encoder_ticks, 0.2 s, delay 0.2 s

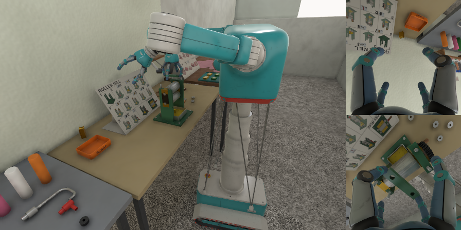R joints 86 31 -66 101 -91 96 93, 406 -43 283, 2 0 -100, -99 13 -2, 83, tips 0 -50 123, 75 0 122, 0 47 123, -76 0 122. L joints 97 68 -84 126 -128 80 -130, 523 240 381, 76 13 -63, -56 62 -55, 103, tips 0 59 123, 59 0 123, 0 -58 124, -59 0 123. Torso joints 489. Base. Camera 98 994 619, 26 -83 -49, -96 -26 -6
3024,2398,1299,3192,1017,3143,3111,83,0,-50,123,75,0,122,0,47,123,-76,0,122,3154,2824,1088,3480,596,2956,572,103,0,59,123,59,0,123,0,-58,124,-59,0,123,489,0,0,2048

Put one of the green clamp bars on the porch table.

2942,2605,1334,3402,1040,3138,3040,69,0,-41,122,75,0,122,0,33,122,-76,0,122,3154,2825,1088,3480,596,2956,572,104,0,59,123,59,0,124,0,-58,124,-59,0,124,489,0,0,2048
